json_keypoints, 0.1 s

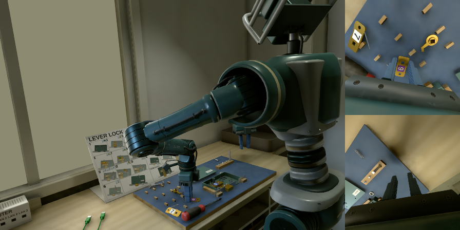R 406 -280 112, -1 0 -100, -50 -87 1, 26. L 351 181 30, 0 0 -100, 57 -82 0, 28. Base. Camera -350 806 550, 76 -62 -19, -64 -77 -7
{"right": {"points": [406.3, -279.2, 231.7, 417.2, -259.4, 111.5, 394.0, -299.7, 111.8]}, "left": {"points": [351.1, 181.0, 150.1, 364.8, 161.0, 30.2, 337.7, 200.5, 30.1]}, "base": [0.0, 0.0, 0.000]}

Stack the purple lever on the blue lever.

{"right": {"points": [406.5, -279.2, 231.5, 417.3, -259.5, 111.3, 394.1, -299.8, 111.6]}, "left": {"points": [351.3, 181.1, 149.1, 362.3, 165.1, 29.3, 341.2, 196.0, 29.0]}, "base": [-0.2, 0.1, 0.000]}
